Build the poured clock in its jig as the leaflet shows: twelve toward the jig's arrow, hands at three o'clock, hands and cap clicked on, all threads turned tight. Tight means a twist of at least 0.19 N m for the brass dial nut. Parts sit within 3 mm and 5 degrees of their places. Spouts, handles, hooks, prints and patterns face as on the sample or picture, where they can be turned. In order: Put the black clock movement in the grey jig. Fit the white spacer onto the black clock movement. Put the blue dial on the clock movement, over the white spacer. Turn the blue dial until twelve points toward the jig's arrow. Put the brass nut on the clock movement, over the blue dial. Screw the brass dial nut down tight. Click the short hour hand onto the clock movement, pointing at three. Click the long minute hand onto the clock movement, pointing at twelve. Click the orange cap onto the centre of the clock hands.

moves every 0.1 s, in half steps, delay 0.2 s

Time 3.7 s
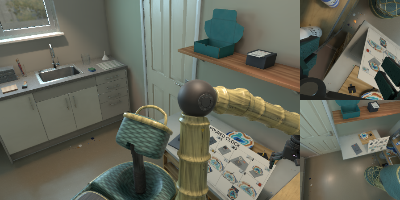C529 R638687413500600500422500563112e529582394

hold
B500500502
B500500509
B501500518
B502500527
R499500505 B502500535
B502500543
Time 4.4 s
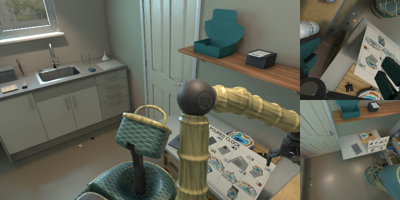C529 R637687417500600500421499561112e529582395

B502500550
B502500557
B503500564
B503500569
R499500503 B503500573
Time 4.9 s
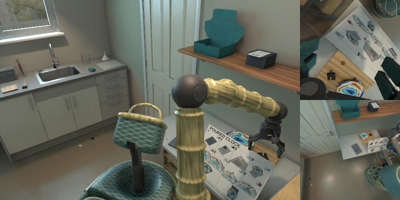C529 R627687450500600500410499544112e525582406

B504500577
R498498500 B504500579
B504500581
B504500582
B504500581
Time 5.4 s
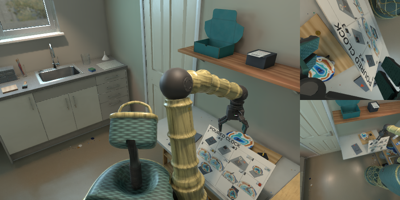C529 R601687493499600500401500517112e516582421

R498500500 B504500579
B504500577
B503500574
B503500571
B503500565
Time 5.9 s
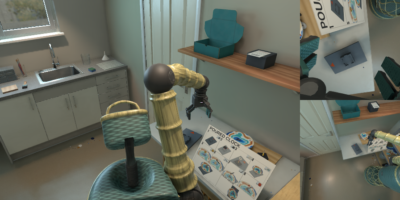C529 R561687528500600500401500486112e502582434

B503500559
R503500499 B503500552
B503500545
B502500537
B501500530
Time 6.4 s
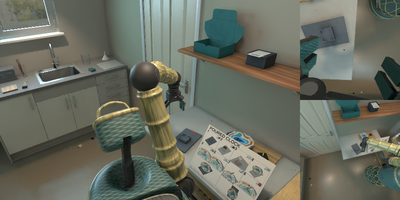C529 R526687545500600500407500464112e488582440

R501498498 B501500521
R502498497 B501500512
R503500499
R503500499
hold
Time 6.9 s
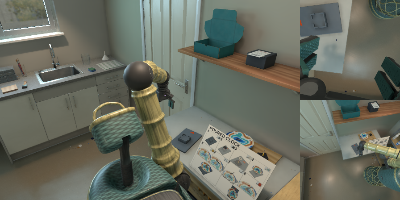C529 R512687549500600500410500456112e482582442

hold
hold
R500498500
R500492500e500492500
R500480500e500480500
R498470499e500470500
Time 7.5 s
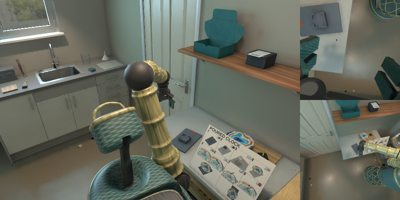C529 R512687549500600500410500456112e483582442

R498462499e500464500
R500452500e499460497
R500450500e501458496
R498454499e499458497
R498458499e500458500
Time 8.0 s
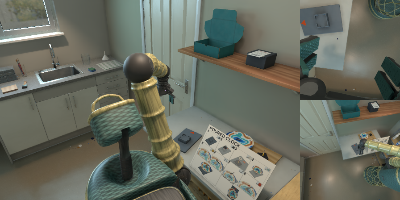C529 R512676549500600500410500456112e483574442

R500458500e500458500
R500458500e500458500
R500458500e500458500
R500460500e500458500
R500460500e500458500
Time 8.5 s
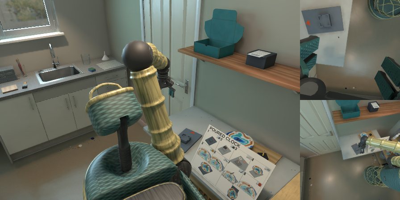C529 R512664549500600500410500456112e483562441

R498458499e500458500
R498458499e500458500
R500458500e500458500
R500460500e500460500
R500462500e500460500
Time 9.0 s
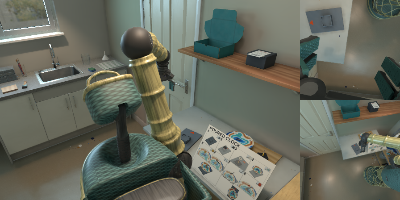C529 R512653549500600500410500456112e483551441

R498458499e500460500
R498458499e500458500
R498458499e500458500
R500460500e500458500
R500468500e499460504
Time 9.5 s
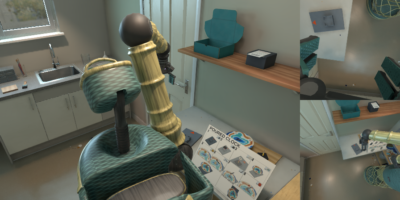C529 R512642549500600500410500456112e483539441

R501478498e499468504
Re499484502
hold
hold
hold
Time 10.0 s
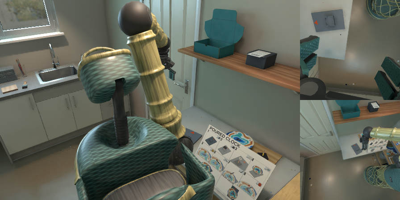C529 R512636549500600500410500456112e483530442

hold
E490500
E468500
E437499
E404499
E376499
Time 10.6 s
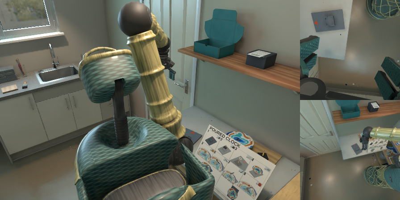C529 R512636549500600500410500456112e483531442

R498498499 E357499
E349499
E352499
E366499
E389499
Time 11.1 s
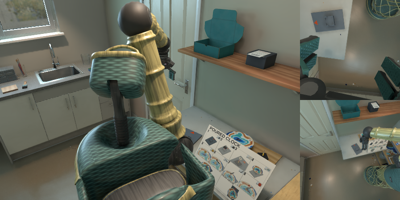C529 R512636549500600500410500456112e483531442

E421499
E455500
hold
hold
hold
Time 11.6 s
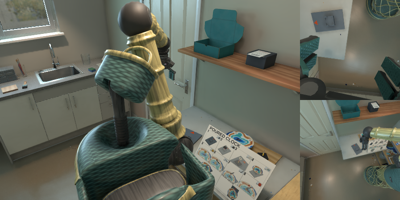C529 R512636549500600500410500456112e483531442

hold
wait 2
R511506504500500500478
R528514508499498498500
R552530509499492496500
R576542506499486493500
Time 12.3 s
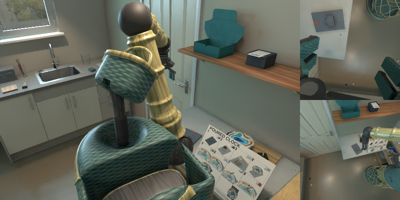C529 R512636549500600500410500456112e483531443

R591546496499480490500e537498534
R599548487498476486500e504506539
R599550481497476484500e495510541
R597550478494474484500e488514547
R601548477494474484500e496514548
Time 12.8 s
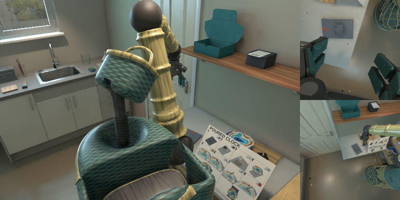C529 R534647549507600499418505444090e491530452

R603550476493476482500
R601550474493476482500
R601550474493476482500
R600550476491474484500
R598552477490474485500
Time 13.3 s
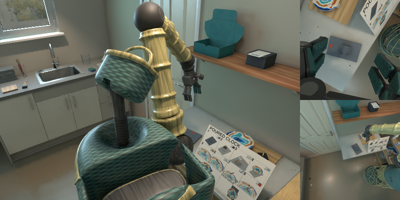C529 R562661543521598496434511426090e496533464

R598552477490476485500
R598554477489476483500
R597554478489476483500
R597554478490476485500e532534572
R597554478488476486500e534540574
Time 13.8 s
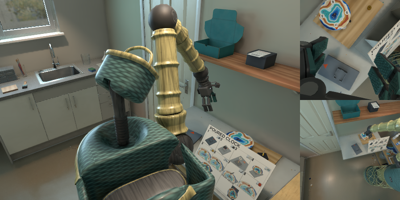C529 R589676536535593493455510411090e509537479

R597558478487476488500
R595560480487478488500
R594560478490482488500
R591560478494488492500
R591562478496492495500
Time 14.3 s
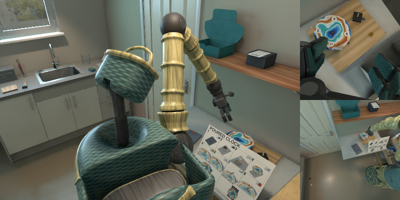C529 R613690531545589491474504403090e521548498

R593564477
R589568475
R584570476
R584570476
R582572473
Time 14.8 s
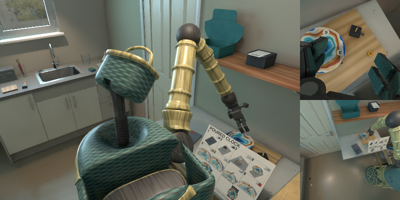C529 R641710524550586491483499402090e542563512

R576574472
R564568477
R548556483
R529538488
R515522493
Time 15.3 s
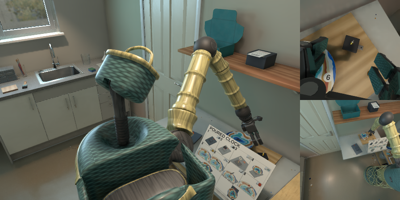C529 R662730517550586490483499402090e565580519

R505508496
hold
hold
R490492495
hold
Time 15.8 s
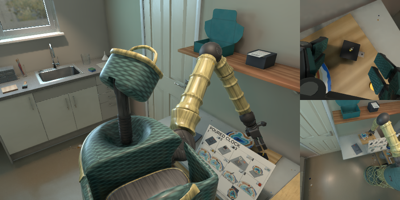C529 R668737515550586491483499401090e569586521

hold
R493496498
R492496496
R493498498
hold
